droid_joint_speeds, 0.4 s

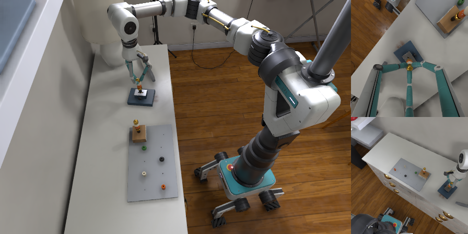R joints 93 71 -77 92 -91 101 -163, 523 -405 939, 0 0 -100, 100 7 0, 14, tips 0 -12 199, 11 7 199, -13 7 199. Torso joints 281. Camera 533 337 1689, -14 -54 -83, -96 26 -1

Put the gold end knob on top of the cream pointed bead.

[-0.01, 0.00, 0.01, 0.00, 0.00, 0.00, 0.48, 1.00, -0.003, 0.002, -0.002, 0.000, 0.000, 0.000, 0.003, -0.004, -0.003, 0.000]
